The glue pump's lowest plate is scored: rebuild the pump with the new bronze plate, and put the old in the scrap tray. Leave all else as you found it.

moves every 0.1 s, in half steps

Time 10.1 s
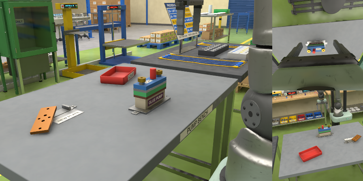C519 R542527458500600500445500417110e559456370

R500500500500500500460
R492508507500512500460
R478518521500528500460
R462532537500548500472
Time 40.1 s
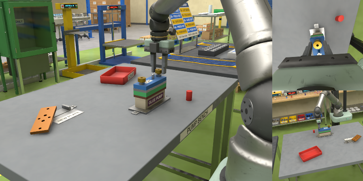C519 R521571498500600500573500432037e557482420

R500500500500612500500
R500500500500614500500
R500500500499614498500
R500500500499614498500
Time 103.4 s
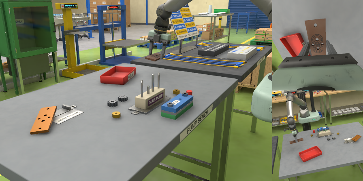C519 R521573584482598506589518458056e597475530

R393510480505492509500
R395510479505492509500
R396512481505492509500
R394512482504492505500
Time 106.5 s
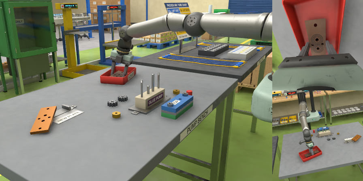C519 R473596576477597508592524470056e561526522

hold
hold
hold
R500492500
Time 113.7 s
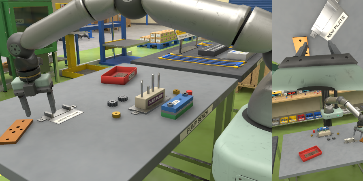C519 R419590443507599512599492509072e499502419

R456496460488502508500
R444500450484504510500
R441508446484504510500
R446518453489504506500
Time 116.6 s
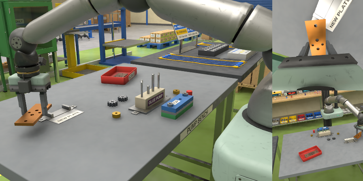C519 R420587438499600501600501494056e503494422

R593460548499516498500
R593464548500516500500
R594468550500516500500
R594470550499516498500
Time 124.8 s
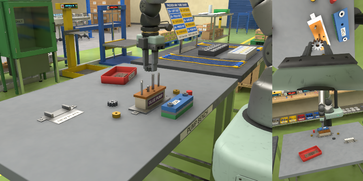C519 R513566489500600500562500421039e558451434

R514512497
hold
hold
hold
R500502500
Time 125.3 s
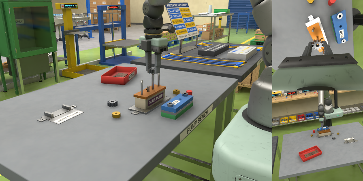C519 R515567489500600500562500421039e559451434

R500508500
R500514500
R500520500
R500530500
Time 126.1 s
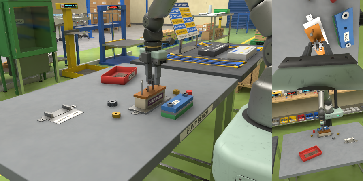C519 R515580489500600500562500421039e555457440

R500532500
R500516500
hold
hold
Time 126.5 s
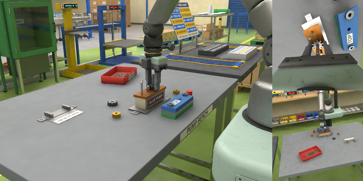C519 R515584489500600500562500421039e554459442

R498502501498500501515
hold
R500500500
hold
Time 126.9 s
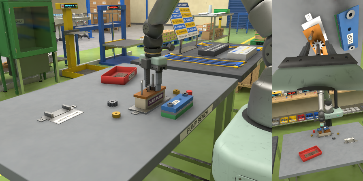C519 R515585489500600499562500421054e554459442

R500488500
R497468499500498500500
R484454497500494500500
R460454495500490500500
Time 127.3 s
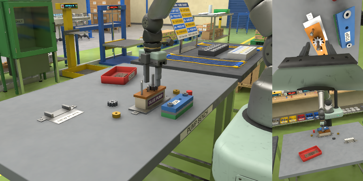C519 R513578489500600500563500423054e556456440

R433476490500486500500
R411502487500482500500
R402526487500480500500
R402540487500482500500
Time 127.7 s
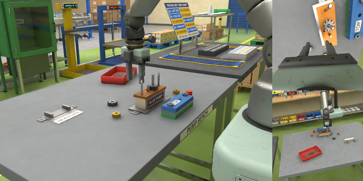C519 R495578486500600499573500432054e547461440

R409550487500482500500
R416560489500482500500
R433558491501484502500
R462548494503490501500
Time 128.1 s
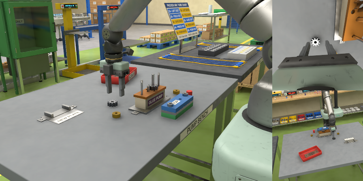C519 R477590484500600499581499442054e535474445

R485530499502494499500
R496512499500498500500
hold
hold
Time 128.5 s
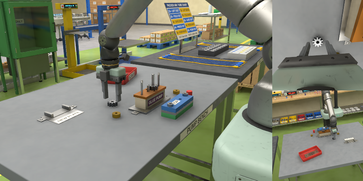C519 R475594484500600500583500444054e532477445

hold
R500512500
R502522499
R503526501
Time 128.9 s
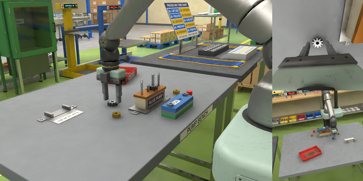C519 R475596484500600500583500444054e532478446

R501520502
R500510500
hold
hold
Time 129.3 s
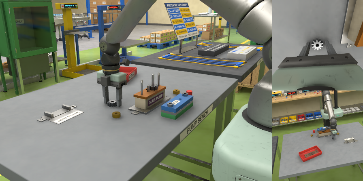C519 R475599484500600500583500444054e531479447

hold
R500500500500500500460
R500500500500500500460
R500500500500500500460
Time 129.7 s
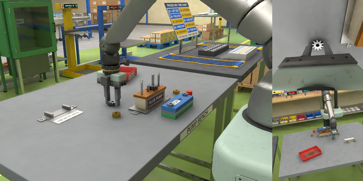C519 R475599484500600500583500444039e531479447

R500500500500500500490
R500498500500500500490
R500484500501500502490
R503464501
R515440499
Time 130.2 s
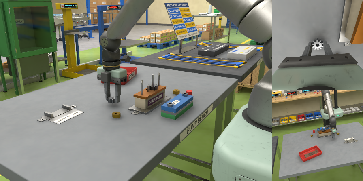C519 R476593484499600500583501444039e533477446

R529426498
R552430497
R569442497
R581456495
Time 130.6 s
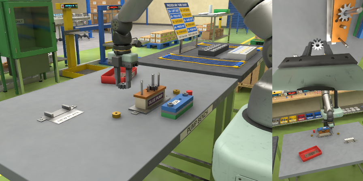C519 R488579483499600500583501444039e543464441

R585468496
R586482498
R582490497
R560500496
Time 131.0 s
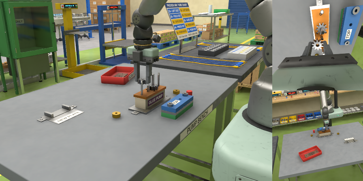C519 R507576482499600500583501444039e555455438

R537508498
R516508499499500498500
hold
hold
hold
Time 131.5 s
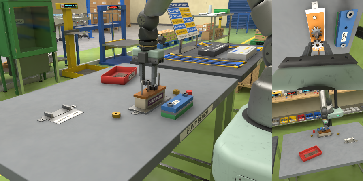C519 R510577481500600500583500444039e557454437

R501502502500502500500
R501506502
R500512500
R500518500
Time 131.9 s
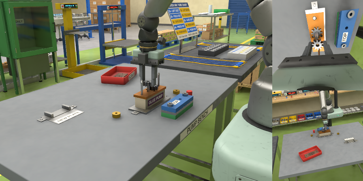C519 R510578482500600500582500443039e556455438

R500520500
R498520501
R498520501
R498518501
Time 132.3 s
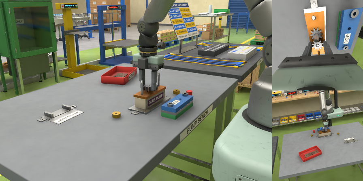C519 R510583482500600500582500443039e555457440

R498510501
hold
hold
R500502500500500500515
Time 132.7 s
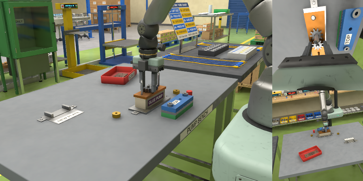C519 R510584482500600500582500443039e554458441

hold
hold
hold
R500488500
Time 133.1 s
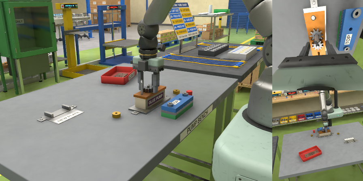C519 R510584482500600500582500443054e554458441

R502468499
R518456492500500500518
R545456478
R569472467
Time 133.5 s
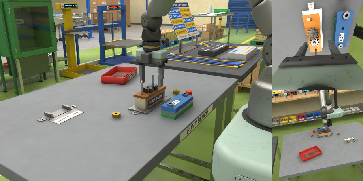C519 R515576479500600500582500443072e560452435

R585496460
R585522460500498500500
R578544462
R558552471
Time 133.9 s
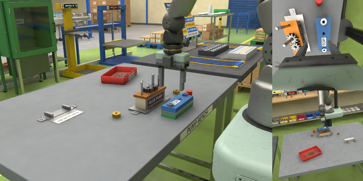C519 R533580470500600500583500444072e567447431

R531548487
R511534494
R502514499
hold
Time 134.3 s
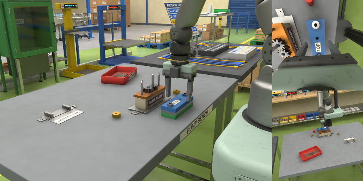C519 R537587468500600500583500444072e566450435

R500500500
hold
R500512500
R500534500
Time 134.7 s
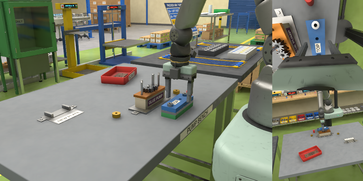C519 R537590468500600500583500444072e566450435

R500548500
R500550500
R500536500
R500516500
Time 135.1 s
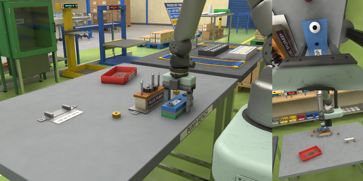C519 R537599469500600500583500444072e561456442

hold
R500500500500498500500
hold
hold
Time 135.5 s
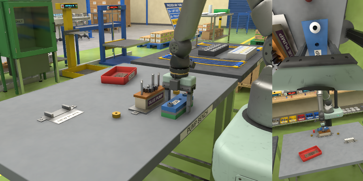C519 R537599469500600500583500444072e561457442

R500500500500500500460
R500500500500500500460
R500500500500500500460
R500500500500500500490
R500490500500500500490
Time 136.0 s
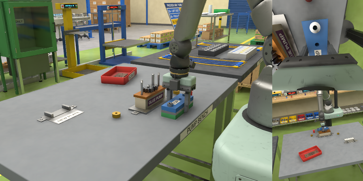C519 R537599469500600500583500444056e561457442

R500472500500500500490e507482478
R497442503
R491412505
R481388513
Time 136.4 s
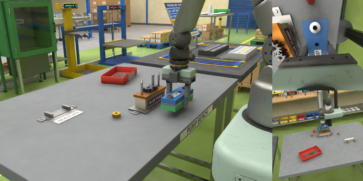C519 R537589469500600500583500444056e565451435

R467384522
R452400534
R437420543500502500500
R426440549
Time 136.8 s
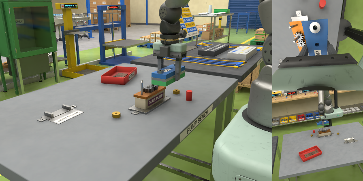C519 R527569476500600499583499444056e567446427

R423464548
R438486541503500501500
R459500529
R479500514
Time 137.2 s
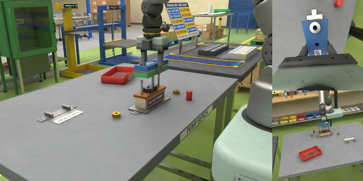C519 R513566485500600500582500443056e561450433

R493496505
hold
hold
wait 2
R502492499
